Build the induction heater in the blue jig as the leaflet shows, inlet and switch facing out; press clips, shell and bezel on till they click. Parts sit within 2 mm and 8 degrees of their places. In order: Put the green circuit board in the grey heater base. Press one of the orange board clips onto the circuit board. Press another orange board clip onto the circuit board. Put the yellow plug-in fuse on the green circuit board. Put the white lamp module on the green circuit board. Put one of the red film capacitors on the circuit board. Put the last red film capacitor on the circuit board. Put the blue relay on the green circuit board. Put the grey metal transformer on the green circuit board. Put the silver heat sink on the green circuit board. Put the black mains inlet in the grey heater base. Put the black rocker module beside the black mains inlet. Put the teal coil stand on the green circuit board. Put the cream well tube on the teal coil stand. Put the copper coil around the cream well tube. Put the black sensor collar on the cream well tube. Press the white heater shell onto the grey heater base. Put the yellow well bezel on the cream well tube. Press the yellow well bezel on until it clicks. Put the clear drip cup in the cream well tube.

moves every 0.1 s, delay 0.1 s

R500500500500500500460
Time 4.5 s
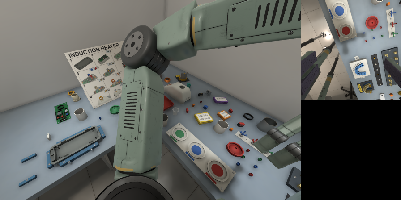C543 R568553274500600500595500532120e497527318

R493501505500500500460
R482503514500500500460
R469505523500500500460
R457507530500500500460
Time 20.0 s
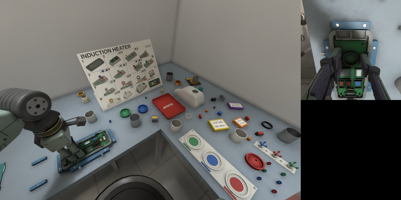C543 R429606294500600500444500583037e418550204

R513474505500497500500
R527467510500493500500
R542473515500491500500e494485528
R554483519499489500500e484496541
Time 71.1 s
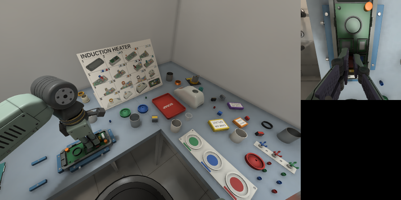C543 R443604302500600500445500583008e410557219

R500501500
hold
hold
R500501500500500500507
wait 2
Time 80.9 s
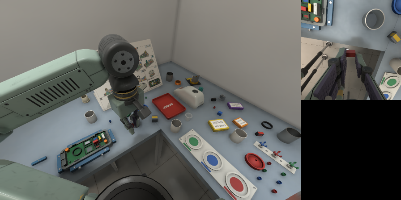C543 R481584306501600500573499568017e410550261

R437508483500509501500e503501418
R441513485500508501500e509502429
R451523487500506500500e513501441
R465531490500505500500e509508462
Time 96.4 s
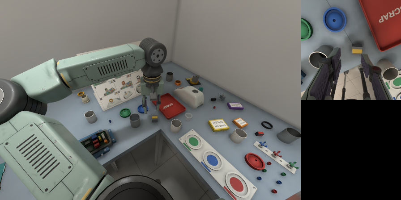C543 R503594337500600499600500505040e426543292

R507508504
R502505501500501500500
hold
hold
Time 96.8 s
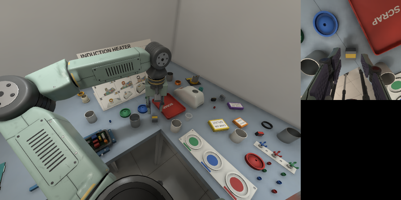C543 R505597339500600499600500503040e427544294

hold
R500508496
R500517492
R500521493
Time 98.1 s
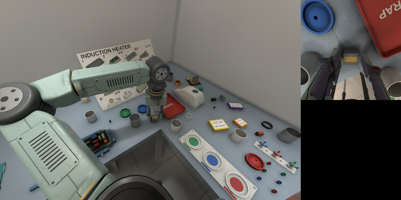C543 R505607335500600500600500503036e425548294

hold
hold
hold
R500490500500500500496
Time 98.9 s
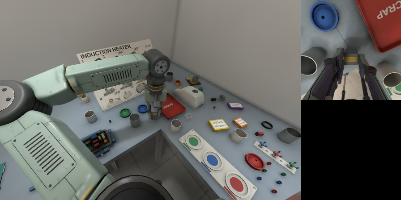C543 R502596334500600501600500507028e423543288

R455475473499489500500e475497448
R450487470499488500500e474505442
R446493468499487500500e476512439
R446498468499487500500e480516438
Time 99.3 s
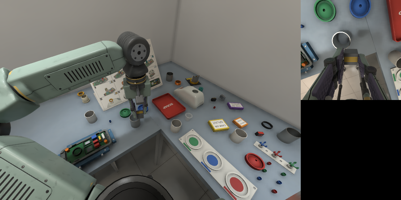C543 R486586324501600501598499522028e415544271

R447500468499487501500e486514436
R447502468499487501500e496505430
R447504469499488501500e505496425
R447507469499488500500e510499429
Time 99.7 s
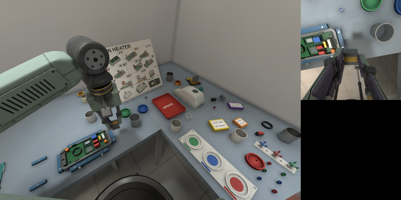C543 R463586310501600501592499540028e409549242

R451511470500489500500e514503438
R463519478500492501500e513503453
R474524484500494501500e510506469
R487521492
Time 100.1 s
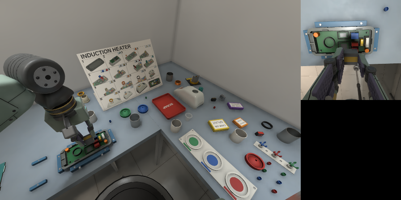C543 R442591298501600500584499554028e414550215

R496516498
R500510500
R500507500
R500503500
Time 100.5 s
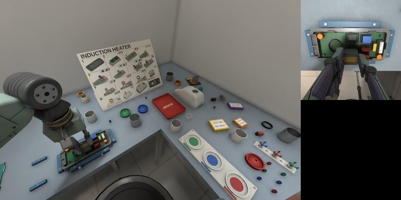C543 R439599296500600500583500556028e414553210

hold
hold
R501500502
R501501503
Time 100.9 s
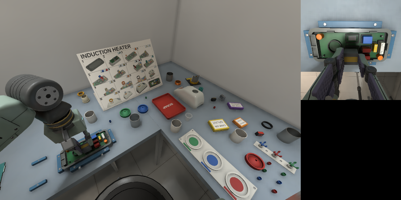C543 R439599296500600500583500556028e414554210

R501502503
R500503501
R500504500
R500504500
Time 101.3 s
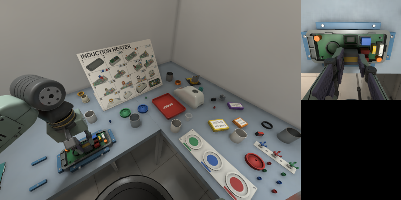C543 R439601297500600500583500556028e413554212

R500504500
R500504500
hold
hold
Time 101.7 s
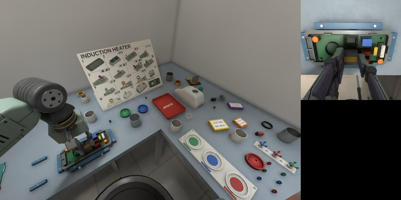C543 R439602297500600500583500556028e413555212

R500501499500500500510
R500501499500500500506
R500500500
hold
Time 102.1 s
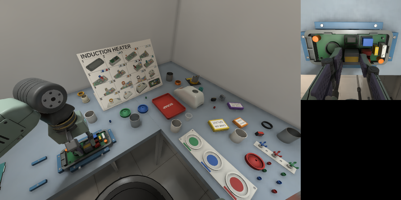C543 R439602297500600500583500556034e413555211

hold
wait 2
R500492500
R503484501
R518478508
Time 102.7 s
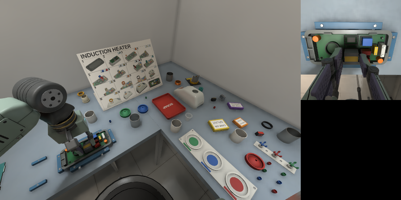C543 R439601297500600500583500556034e413554211

R535475517e500470530
R549482524e500466542
R556490526500501500500e496477555
R557496527500503500500e492493567
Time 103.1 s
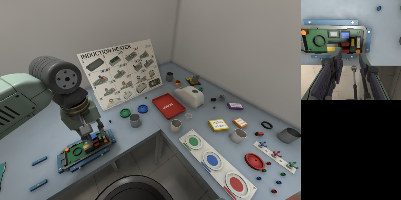C543 R453592304500600500583500556034e413543223

R559497528500503499500e496498575
R559496528500502499500e502501579
R559495528500503499500e509505583
R560495529500503499500e519501580
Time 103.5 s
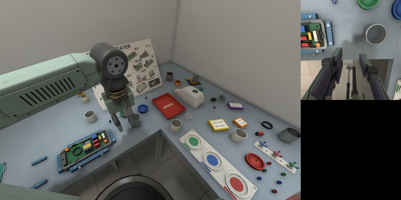C543 R478590315499600500585501553034e413540254

R558495528501503499500e527500572
R559494528501503499500e534499568
R558495528501503499500e539503564
R559495529501503500500e545505561
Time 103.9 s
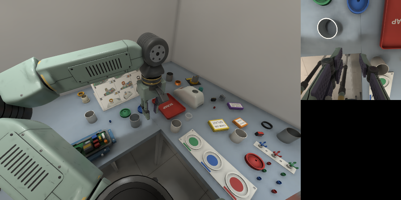C543 R504587327500600500587500549034e424540287

R559495529501503500500
R559495529501503499500
R557495529501503499500
R559494530501503499500e556509539
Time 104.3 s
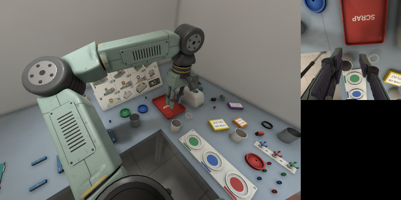C543 R529584339499600500589501545034e445539310

R558495530501503499500e558512535
R559496530500503499500
R556495529501503500500
R558495530501503500500
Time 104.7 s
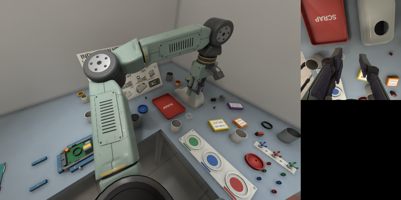C543 R554582352500600499591501541034e471542324

R559496530501503499500
R558500530501503499500
R555504529
R549508526502502500500
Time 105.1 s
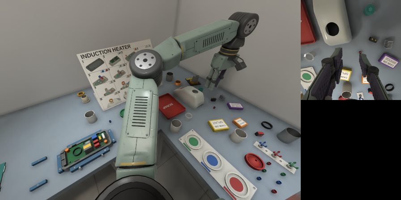C543 R580580364500600499593501537034e501543327

R543510523502502499500
R537513521
R530523518501501500500
R523530514501502500500
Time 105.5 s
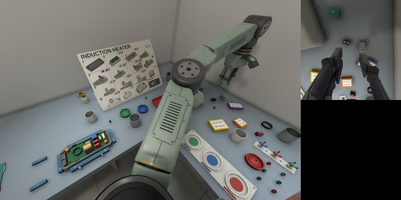C543 R600584373500600499594500535034e530548322

R511528509
R502521505
R499513503
R500508501
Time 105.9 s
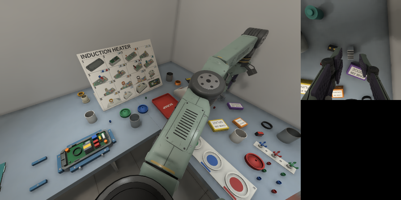C543 R606595377500600499594500533034e540555318

hold
hold
R500501500500500500494
R501507496
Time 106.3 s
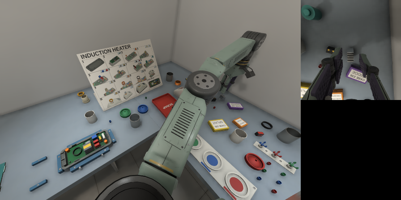C543 R606597377500600500594500533034e539555320

R502513492500499500500
R502516492
R501516494500499500500
R501513497
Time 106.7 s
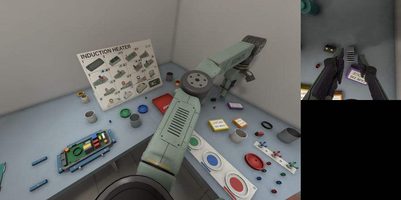C543 R607602374500600500594500534028e534557323

R500508500
R500503500
hold
hold
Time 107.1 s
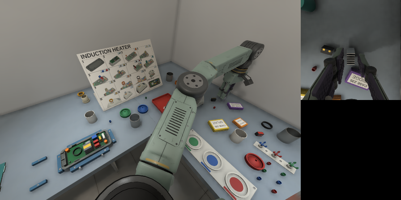C543 R607606374500600500594500535028e533558324

hold
R500500500500500500484
hold
hold
hold
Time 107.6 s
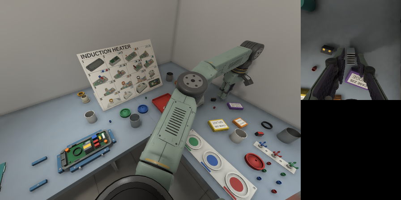C543 R607606374500600500594500535021e532558324

hold
hold
hold
hold
R500484500
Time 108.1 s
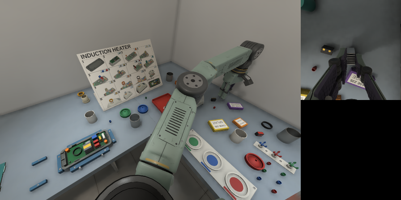C543 R607606374500600500594500535015e532558324

R499468499
R492456491500496500500
R483453483500491500500e477470501
R473462475500489500500
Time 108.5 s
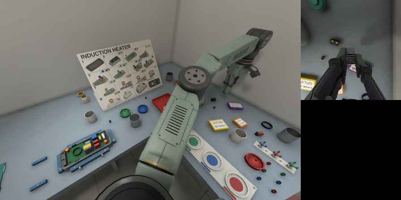C543 R605591371501600500592499539015e532553322

R464473467500488500500
R456484463499486500500
R451490462498485501500
R449497464498484501500
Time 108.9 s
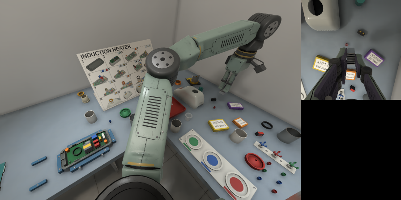C543 R588580357501600502583498556015e509541325

R446501465498483501500e438500500
R445502468498482500500e440504497
R444502471498482500500
R443502473499481501500
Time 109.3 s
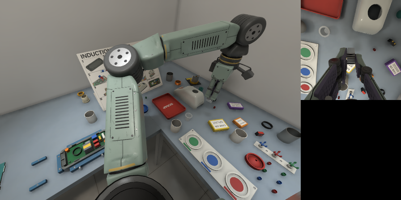C543 R565580343501600501566499575015e482538324

R442503474499480501500e443507485
R441503477498481501500e445515484
R439504479498480500500e443512476
R440503480499480500500e445506467
